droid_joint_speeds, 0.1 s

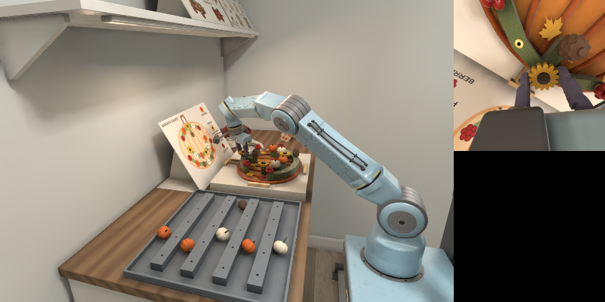R joints 9 48 -37 60 -15 95 64, 606 -302 951, -15 -16 -98, -75 66 0, 41. Torso joints 408. Base. Camera 291 802 1363, 30 -89 -34, -95 -31 -4

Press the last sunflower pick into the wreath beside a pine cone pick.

[0.00, -0.03, 0.00, 0.07, 0.07, -0.10, 0.04, 0.29, 0.001, 0.000, 0.000, 0.00]
